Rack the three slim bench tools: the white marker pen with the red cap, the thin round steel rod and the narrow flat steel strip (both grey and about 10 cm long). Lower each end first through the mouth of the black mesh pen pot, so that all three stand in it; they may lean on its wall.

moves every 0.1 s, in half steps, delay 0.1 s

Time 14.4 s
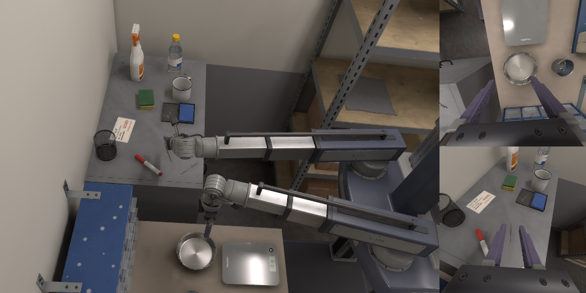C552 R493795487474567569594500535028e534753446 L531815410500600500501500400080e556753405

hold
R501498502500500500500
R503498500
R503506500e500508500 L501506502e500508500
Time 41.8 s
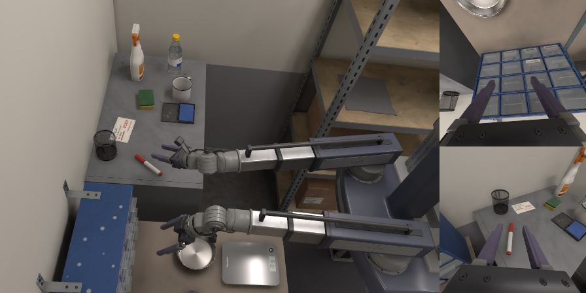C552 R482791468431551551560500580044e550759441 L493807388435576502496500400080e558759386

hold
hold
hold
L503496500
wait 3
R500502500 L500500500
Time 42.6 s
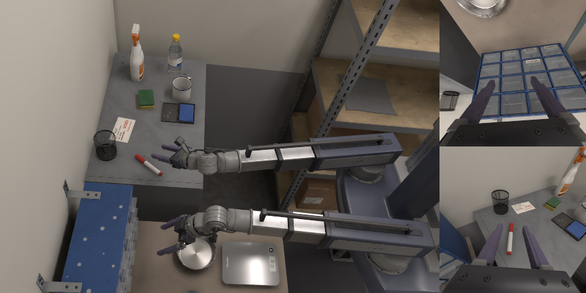C552 R482791468431551551560500580044e550759441 L493807388435576502496500400080e558759386

R500512500e498514501 L500512500e499514498
R501528502e500530500 L500528500e499530498
R503544500e498542501 L502544499e496542498
R503556500e497546502 L503554500e493546498
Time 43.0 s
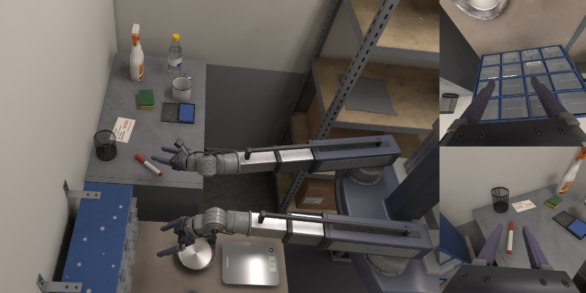C552 R482798468431551551560500580044e550765441 L493814388436577502496500400080e558765386

R500556500e496546501 L501556502e492546499
R500550500e497544500 L500550500e494544499
R502548499e500544500 L500550500e499544498
R503548500e500544500 L503548500e499544498
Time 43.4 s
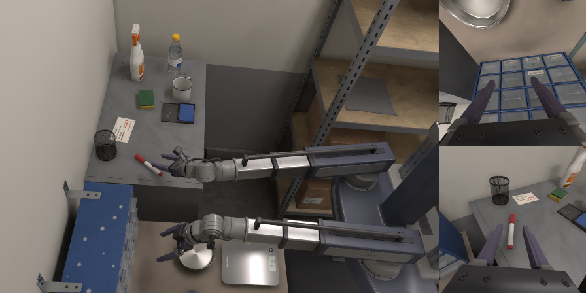C552 R482809468432552551560500580044e550775441 L493825388437578502496500400080e557775386

R500546500e500544500 L501546502e502544499
R500536500e502544499 L500536500e506544498
R502520499e503528498 L500522500e506528498
hold
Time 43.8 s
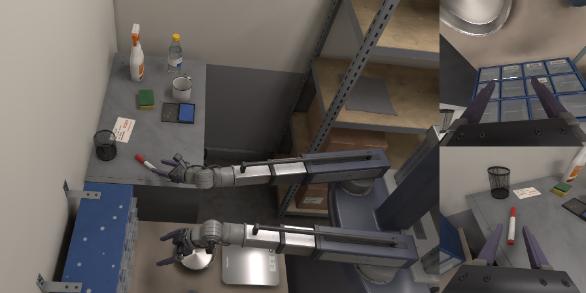C552 R482816468431551551560500580044e550784441 L493832388436576502496500400080e558784386

hold
hold
hold
R501504502498500497489
R500512500495500494500
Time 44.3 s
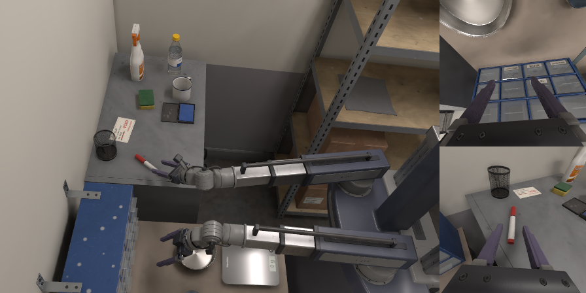C552 R482816468431551551560500580044e550783441 L493831388436576502496500400080e558783386

R500520500493502490500
R500524500492502489500
R500526500491500487500
R500526500491500487500
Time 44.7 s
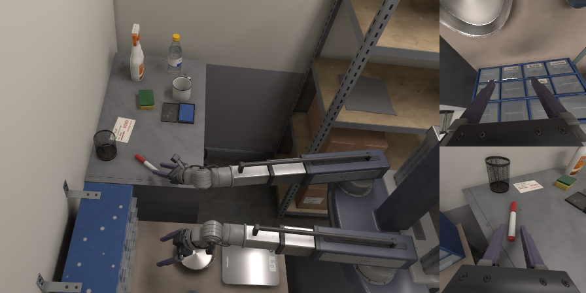C552 R482821468436560548560500580033e547783442 L493831388436576502496500400080e558783386

R500520503492500489500
R500514503494500492500
R501508502
R502502499
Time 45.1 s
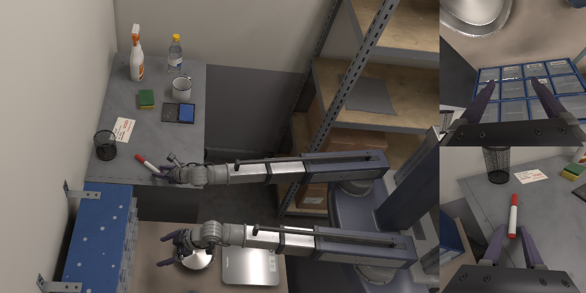C552 R482824468440565546560500580033e544783444 L493831388436576502496500400080e558783386

hold
R502498499500500500467
hold
hold
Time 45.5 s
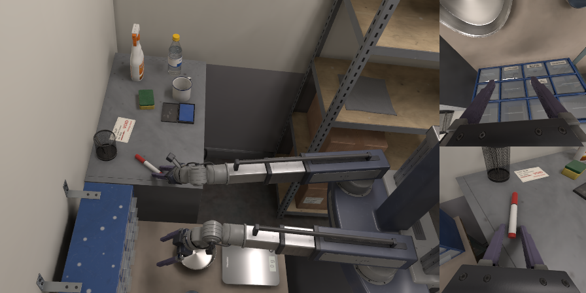C552 R482825468440566546560500580031e544783444 L493831388436576502496500400080e558783386

hold
hold
hold
hold
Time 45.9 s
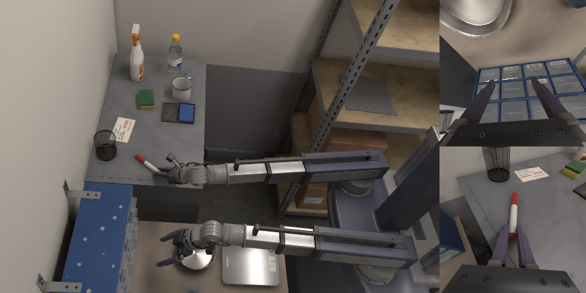C552 R482825468440566546560500580016e544783444 L493831388436576502496500400080e558783386

hold
R500496500 L502494499
R500488500e500490500 L502488499e500490497
R501476502e500478500 L501476502e499478498
R503466500e500468500 L501466502e500468500
R503456500e502462499 L501456502e502462499
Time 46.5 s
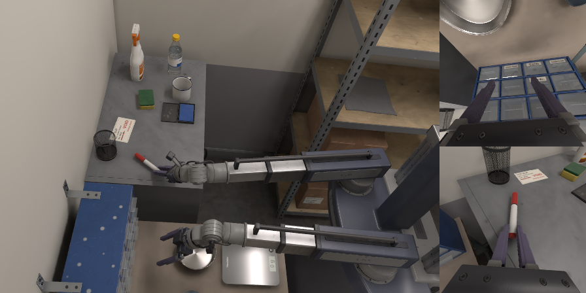C552 R482821468440566546560500580016e544779444 L493827388436576502496500400080e558779386

R502448499e503456498 L502448499e504456499
R500438500e505454496 L502438499e509454499
R500440500e503456498 L502440499e508456497
R500446500e502456499 L501446502e502456499
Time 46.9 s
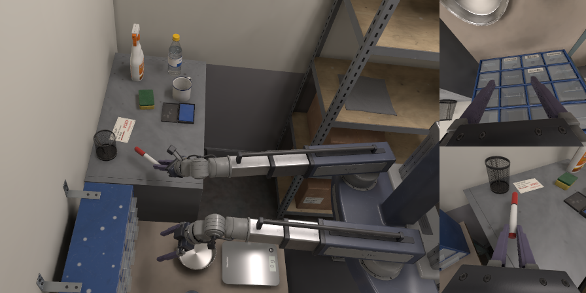C552 R482809468439564546560500580016e545770443 L493815388434575502496500400080e559770386

R500446500e500456500 L501446502e500456500
R501448502e502456499 L500446500e502456499
R503448500e502456499 L500446500e500456497
R503446500e502456499 L500444500e502456499
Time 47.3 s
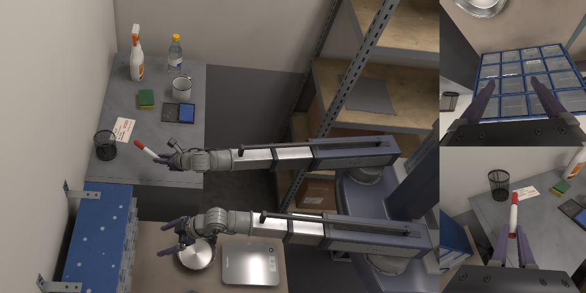C552 R482799468439564546560500580016e545759443 L493806388434575502496500400080e559759386

R502446499e502456499 L501446502e502456499
R500446500e500456500 L503446500e502456499
R500446500e500456500 L503446500e502456499
R501446502e500456500 L502444499e502456499
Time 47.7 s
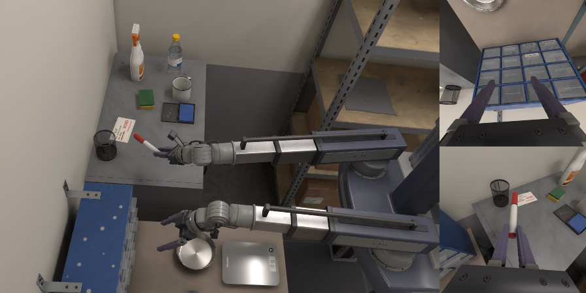C552 R482789468439564546560500580016e545749443 L493796388434575502496500400080e559749386

R503446500e502456499 L500446500e502456499
R503446500e502456499 L500446500e500456497
R500448500e500456500 L501446502e499456498
R500448500e499456498 L503448500e502456499
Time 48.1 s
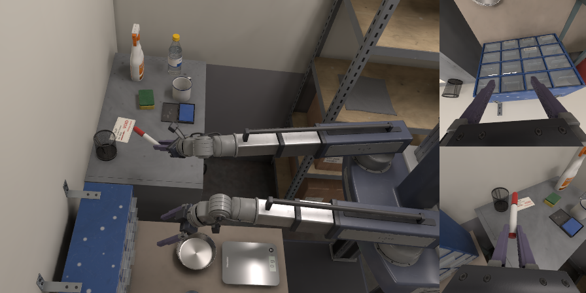C552 R482779468439564546560500580016e545740443 L493786388434575502496500400080e559740386

R501452502e498456501 L503452500e499456498
R503460500e497456502 L500460500e493456498
R502474499e497470502 L500472500e494470499
R500486500e497488500 L500486500e499488498
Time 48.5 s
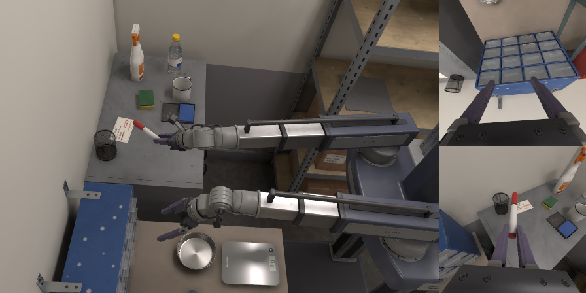C552 R482772468440566545560500580016e544731444 L493779388436576502496500400080e558731386

hold
hold
R490498493487510509500
R477498485474520519500
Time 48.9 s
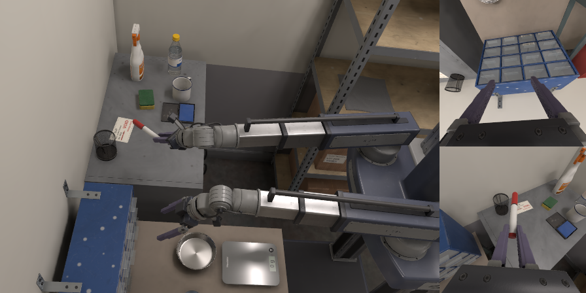C552 R481772468439566545562504578016e544731444 L493779388436576502496500400080e558731386

R463498480460530527500
R453496477450538534500
R447496479446542535500
R447496482445540533500
